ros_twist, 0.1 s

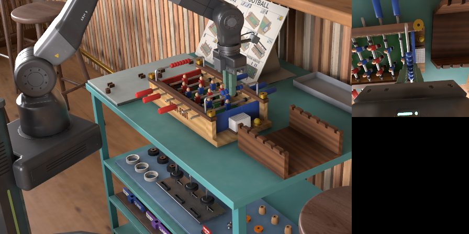R 461 -398 142, 0 0 -100, -33 -94 0, 15. Base. Camera -849 -1341 897, 66 59 -46, 64 -77 -7

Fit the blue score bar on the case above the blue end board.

twist: {linear: {x: -0.002, y: -0.001, z: -0.014}, angular: {x: 0.00, y: 0.00, z: 0.08}}
gripper: {position: 0.000}
cmd_vel: {linear: {x: 0.000, y: 0.000}, angular: {z: 0.00}}
